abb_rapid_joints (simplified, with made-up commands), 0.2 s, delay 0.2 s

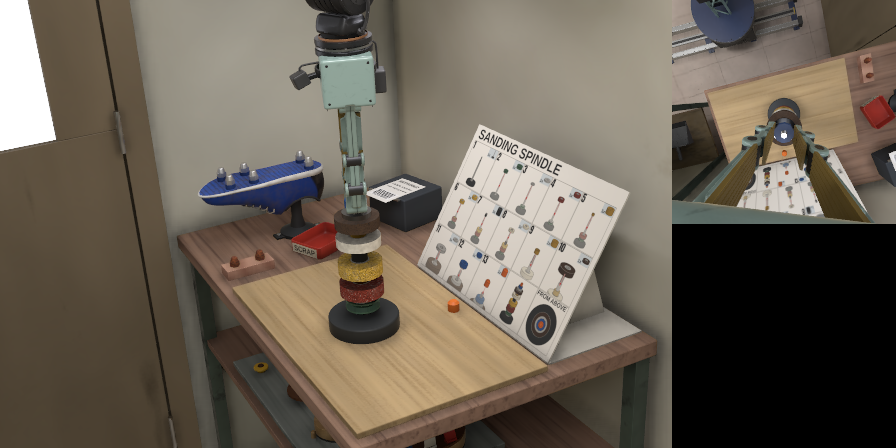R joints -19 45 90 0 44 41, 837 282 263, 0 0 -100, 37 93 0, 36. Torso joints 230. Camera 225 -1036 858, 36 84 -41, 90 -43 -8
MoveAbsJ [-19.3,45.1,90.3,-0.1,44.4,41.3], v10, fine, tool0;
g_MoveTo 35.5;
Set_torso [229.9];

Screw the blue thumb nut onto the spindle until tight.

MoveAbsJ [-19.3,45.1,90.3,-0.2,44.5,79.1], v10, fine, tool0;
g_MoveTo 31.0;
